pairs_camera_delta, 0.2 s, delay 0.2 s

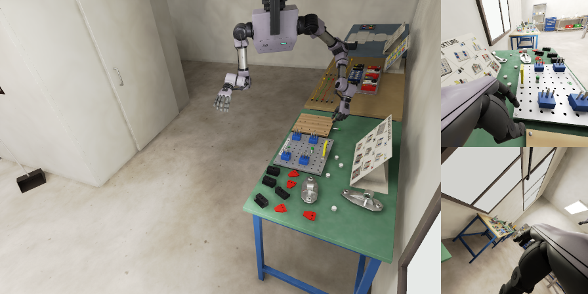R 27 -223 1543, -14 98 14, -25 10 -96, 96, tips 15 -12 123, 26 105 124, 5 106 125, -16 106 122, -40 102 103. L 790 -191 1782, -33 68 65, 7 -67 74, 17, tips 15 -24 124, 22 -69 126, 5 -43 74, -11 -40 66, -27 -38 60. Base. Camera 1152, -13 -79 -60

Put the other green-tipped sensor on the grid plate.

R: position x=-1 y=+0 z=+0 | L: position x=-1 y=+0 z=+1 rotation rx=+0.1 ry=+0.0 rz=+0.0 grip=+1 thumb thumb_x=+0 thumb_y=+0 thumb_z=+0 index index_x=+0 index_y=-1 index_z=+0 middle middle_x=+0 middle_y=+0 middle_z=+0 ring ring_x=+0 ring_y=+1 ring_z=+0 little little_x=+0 little_y=+0 little_z=-1 | base forward=+26 left=+79 turn_left=+6.9
